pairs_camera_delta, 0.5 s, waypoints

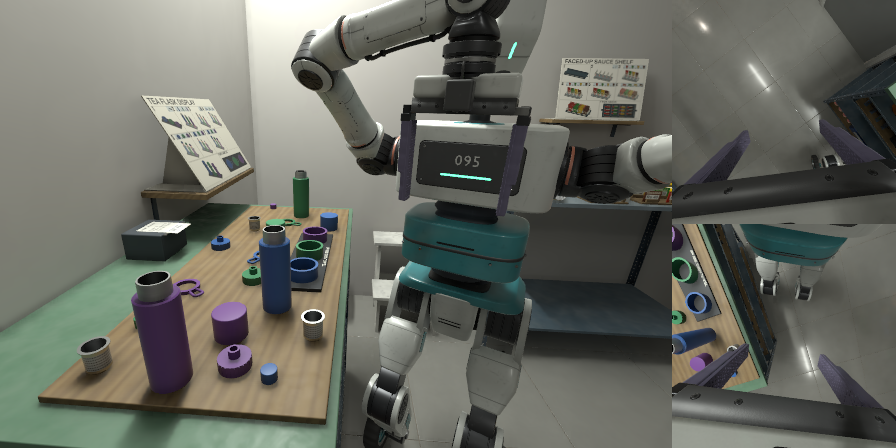R 169 -38 483, -2 94 34, 86 19 -47, 128. L 402 89 122, -11 98 19, -85 -19 50, 128. Base. Camera 394, 2 -94 -33

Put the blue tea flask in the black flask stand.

R: position x=-2 y=+1 z=+0 rotation rx=+0.0 ry=+0.1 rz=+0.0 | L: position x=-3 y=+1 z=+0 rotation rx=+0.0 ry=+0.5 rz=+0.1 | base forward=+0 left=+0 turn_left=-9.4
